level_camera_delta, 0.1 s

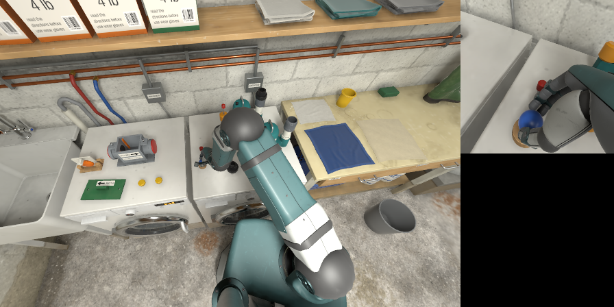R -150 831 471, -43 90 -2, -6 0 100, 28, tips 15 25 124, 21 67 125, 4 69 125. Base. Head 15 58. Camera 879, 0 85 53, 100 0 0

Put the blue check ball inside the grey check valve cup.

R512468503500503500485t500505499i500497499m500498499 B500500500 E499500
